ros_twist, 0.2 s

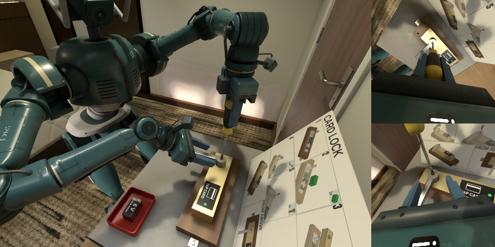R 498 -8 118, 60 59 -55, 70 -72 -1, 58. L 535 27 249, 0 -1 -100, 70 -71 1, 29. Base. Camera 673 -367 524, -47 65 -59, 81 59 1

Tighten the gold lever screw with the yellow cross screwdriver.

right_twist: {linear: {x: 0.000, y: 0.000, z: 0.000}, angular: {x: 0.00, y: 0.00, z: 0.00}}
right_gripper: {position: 0.058}
left_twist: {linear: {x: 0.002, y: -0.010, z: 0.000}, angular: {x: -0.01, y: -0.02, z: -2.10}}
left_gripper: {position: 0.000}
cmd_vel: {linear: {x: 0.000, y: 0.000}, angular: {z: 0.00}}
